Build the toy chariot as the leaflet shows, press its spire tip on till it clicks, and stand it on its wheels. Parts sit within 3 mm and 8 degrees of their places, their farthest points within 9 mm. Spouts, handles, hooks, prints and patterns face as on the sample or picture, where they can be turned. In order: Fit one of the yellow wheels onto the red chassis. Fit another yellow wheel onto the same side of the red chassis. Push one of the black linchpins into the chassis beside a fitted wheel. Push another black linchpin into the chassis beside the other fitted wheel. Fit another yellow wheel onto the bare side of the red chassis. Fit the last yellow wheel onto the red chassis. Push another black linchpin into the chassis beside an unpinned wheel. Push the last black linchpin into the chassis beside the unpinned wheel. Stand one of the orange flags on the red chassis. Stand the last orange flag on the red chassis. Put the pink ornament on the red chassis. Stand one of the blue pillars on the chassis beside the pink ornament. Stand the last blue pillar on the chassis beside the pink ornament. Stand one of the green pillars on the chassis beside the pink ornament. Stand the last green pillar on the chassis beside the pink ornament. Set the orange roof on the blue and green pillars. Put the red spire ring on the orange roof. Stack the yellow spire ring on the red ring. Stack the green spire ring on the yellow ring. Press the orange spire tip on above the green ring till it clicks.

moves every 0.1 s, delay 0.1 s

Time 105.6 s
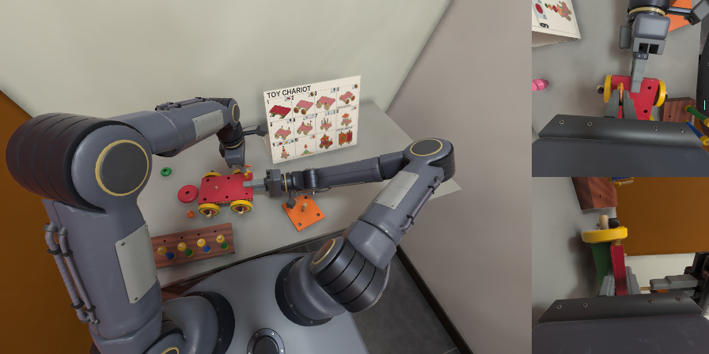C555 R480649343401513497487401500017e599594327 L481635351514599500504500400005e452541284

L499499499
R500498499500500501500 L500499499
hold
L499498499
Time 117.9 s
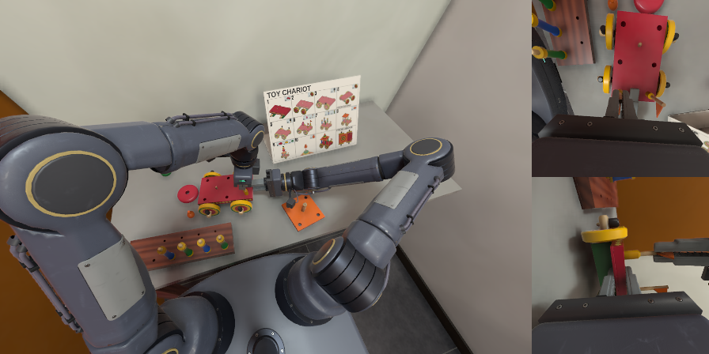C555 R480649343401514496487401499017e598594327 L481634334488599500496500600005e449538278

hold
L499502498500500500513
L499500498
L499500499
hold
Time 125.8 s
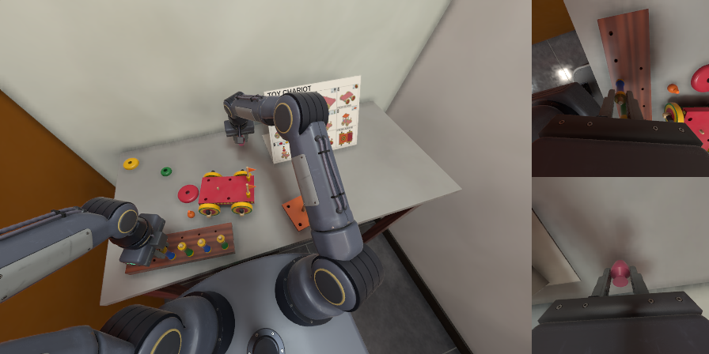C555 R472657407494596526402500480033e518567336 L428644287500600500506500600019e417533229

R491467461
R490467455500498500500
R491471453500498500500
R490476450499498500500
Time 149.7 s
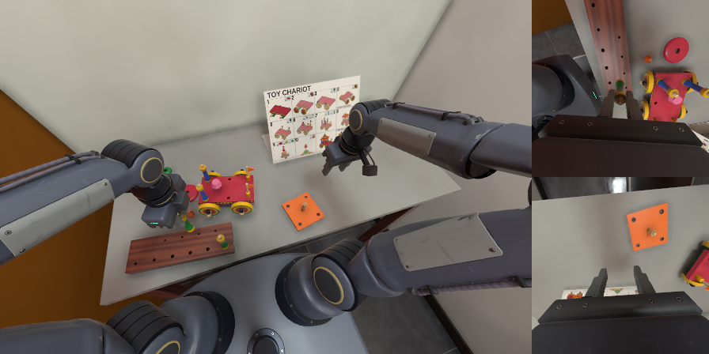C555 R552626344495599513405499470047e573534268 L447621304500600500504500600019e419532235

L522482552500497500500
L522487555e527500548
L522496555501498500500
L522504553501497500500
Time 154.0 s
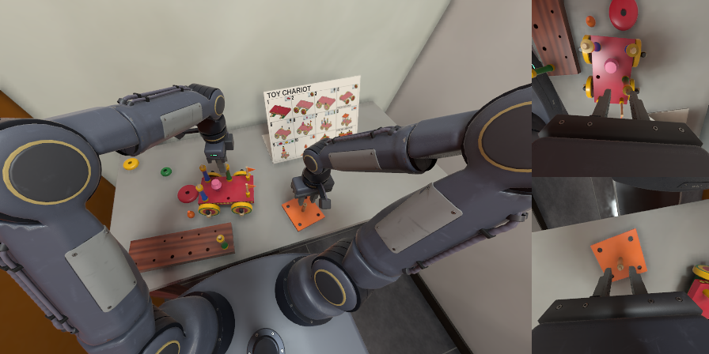C555 R533648327501600500402501478030e564532283 L466625347501600501496499600033e440538279

L501503446500503501500e491485462
L501509441500503500500e487488462
L500511439499503500500e485490462
L500511440499504500500
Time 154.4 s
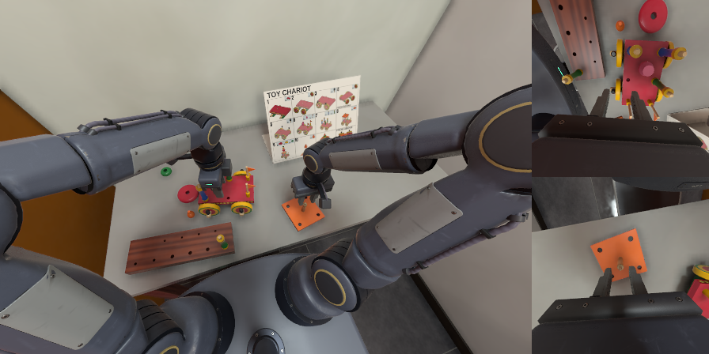C555 R533648327500600500402500478030e565532283 L467626324500600501500499600038e436532263

L501511442499504500500
L501512449
R500500499 L501512460500502500500
L501511473
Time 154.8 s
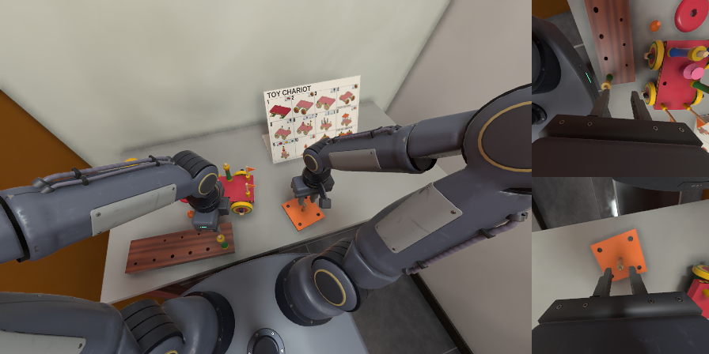C555 R533648328500600500402500478030e564532284 L467632301500600501505499600038e429530249

L500508485
L500505493
hold
hold
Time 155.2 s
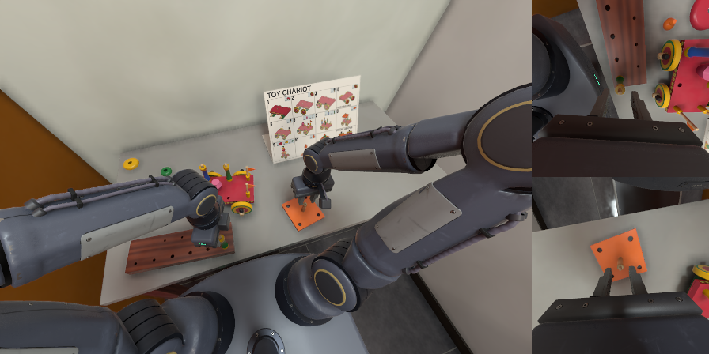C555 R533648327500600500402500478030e564532284 L467635295500600501506499600038e427530246

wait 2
R500502499 L500502499
R500505499 L500505499500501500500
R500510499 L500510499
R500514499 L500515499
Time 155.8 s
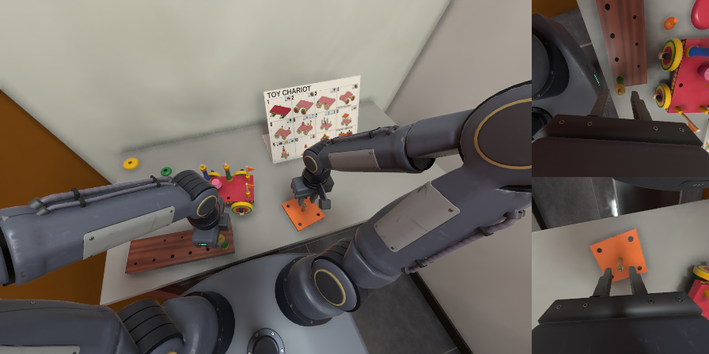C555 R533649327500600500402500478030e564532285 L467636295500600500506500600038e428530247

R500517500 L500516499
R500519499 L500514499
R500517499 L500509499500500500500
R500514499 L499505498
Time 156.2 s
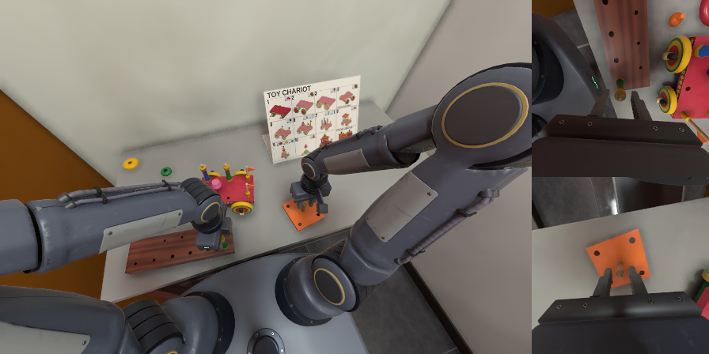C555 R533656327500600500402500478030e560533292 L467642295500600500507500600038e431530251

R500508499 L499502499
R500504499
hold
hold
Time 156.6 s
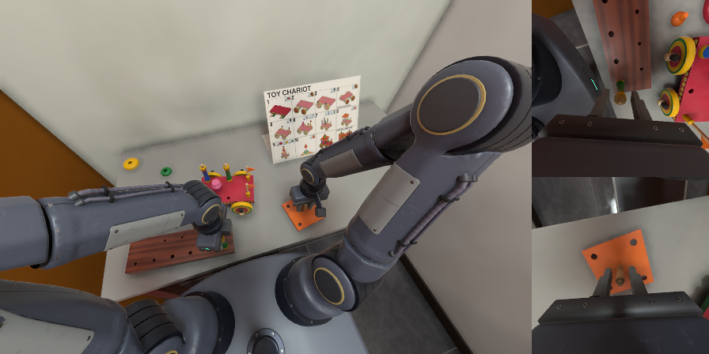C555 R533661327500600500402500478030e557534296 L467644295500600500507500600038e432530253

R500499499500500500470 L501499499500500500462
hold
hold
hold
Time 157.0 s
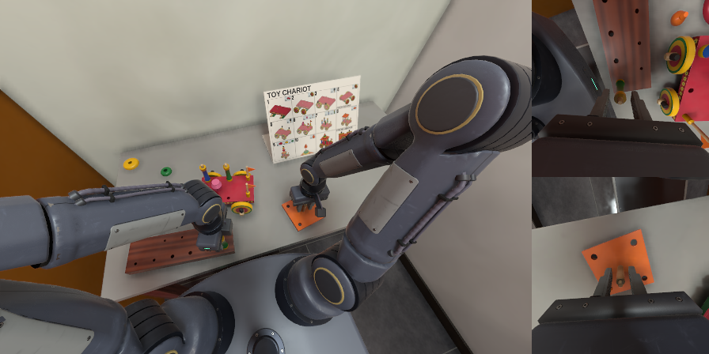C555 R533661327500600500402500478022e557534297 L467644295500600500507500600038e432530253

hold
hold
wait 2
L499496499
L499491499
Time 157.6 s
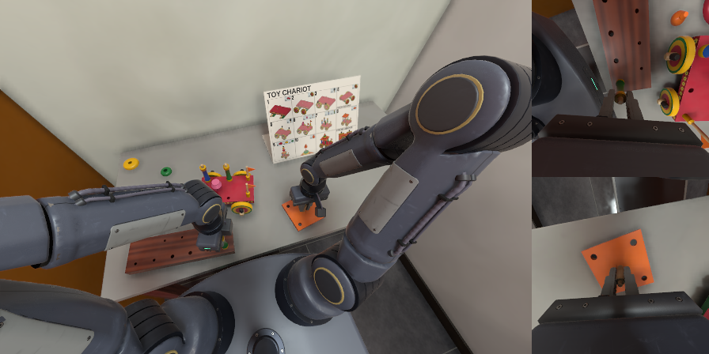C555 R533661327500600500402500478012e557534297 L467644295500600500507500600019e432530253

L500483499
L500477501
L500475509500499500500
L500477519500498500500
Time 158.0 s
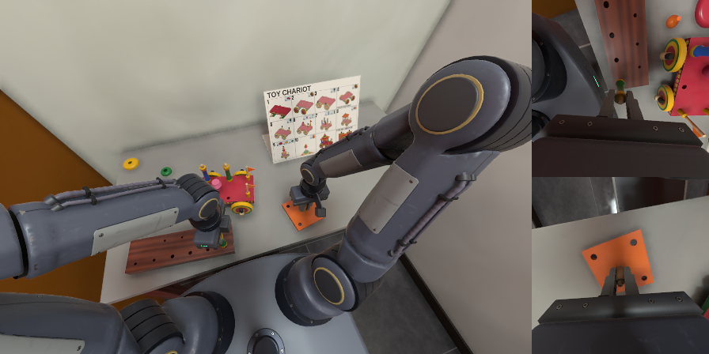C555 R533661328500600500402500478012e557534297 L467637295500600500507500600019e429530248

L501482533500497500500
L500487545500496500500
L500492553500495500500
L500495555500495500500e520506537
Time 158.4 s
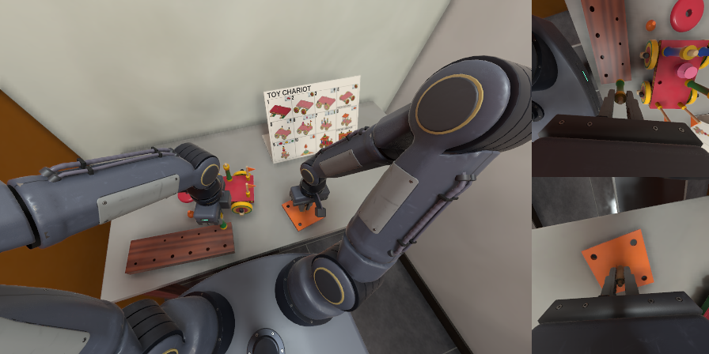C555 R533661327500600500402500478012e557534297 L467629309500600500502500600019e431530253

L500499547501496500500
L500502536501497500500
L500504524501498500500
L500505512
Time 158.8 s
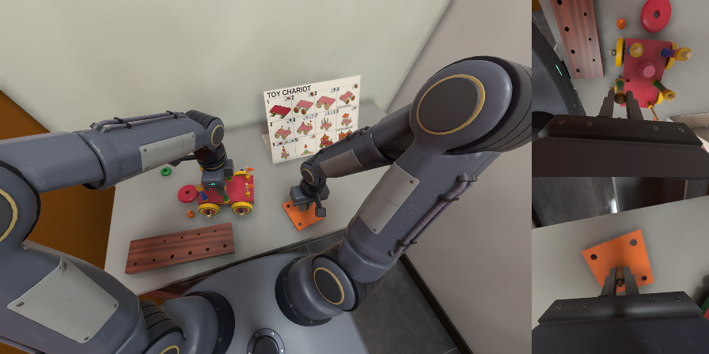C555 R533660327500600500402500478012e557534296 L467629329500600499496501600019e438533267

L500503504
hold
hold
L500500498
